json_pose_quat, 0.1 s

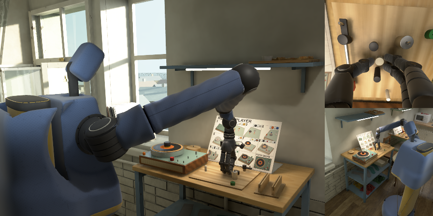R 830 -173 33, 0 0 -100, -97 -24 0, 24, tips 0 -24 177, 15 23 179, -15 22 178. Base. Camera -401 -1168 623, 61 78 -15, 78 -62 -3
{"arm": {"position": [0.830, -0.173, 0.033], "rotation": [0.001, -0.787, 0.617, 0.002], "gripper": 0.024, "thumb": [0.000, -0.024, 0.177], "index": [0.015, 0.023, 0.179], "middle": [-0.015, 0.022, 0.178]}, "base": [0.000, 0.000, 0.000]}

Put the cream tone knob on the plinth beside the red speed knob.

{"arm": {"position": [0.830, -0.172, 0.030]}}
